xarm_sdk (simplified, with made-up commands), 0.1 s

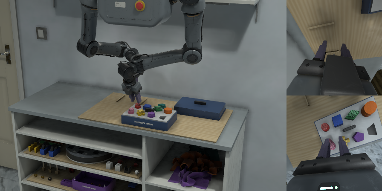R 155 68 137, 43 -8 -90, -19 -98 -1, 30. L 390 197 115, 0 0 -100, -93 36 0, 48. Base. Camera -1766 -760 928, 87 36 -34, 38 -92 1
right.set_servo_cartesian([155.4, 68.2, 137.4, -179.7, -26.2, -10.9])
right.set_gripper_position(268)
left.set_servo_cartesian([390.3, 196.7, 114.8, 179.9, -0.1, -111.3])
left.set_gripper_position(436)
base.move(0.0, 0.0, 0.0)

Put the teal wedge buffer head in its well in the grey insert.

right.set_servo_cartesian([195.5, 26.2, 138.9, -179.6, -23.1, -21.1])
left.set_servo_cartesian([390.8, 196.3, 114.9, 179.9, 0.0, -111.3])
